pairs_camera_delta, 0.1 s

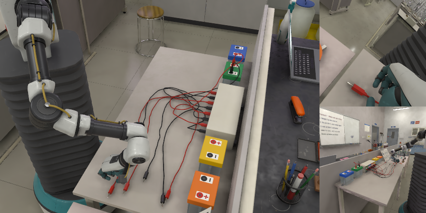R -172 279 1163, 1 74 68, -96 -19 22, 11, tips 18 29 106, 18 65 108, 6 44 74, -10 40 66, -22 39 60. Base. Camera 1019, 0 -74 -67

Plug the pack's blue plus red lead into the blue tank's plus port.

position x=-3 y=+10 z=+8 rotation rx=-0.3 ry=-0.4 rz=+0.3 grip=+1 thumb thumb_x=+0 thumb_y=+0 thumb_z=+0 index index_x=+0 index_y=+0 index_z=+0 middle middle_x=+0 middle_y=+0 middle_z=-1 ring ring_x=+0 ring_y=+0 ring_z=+0 little little_x=+0 little_y=+0 little_z=+0 | base forward=+0 left=+0 turn_left=+0.0
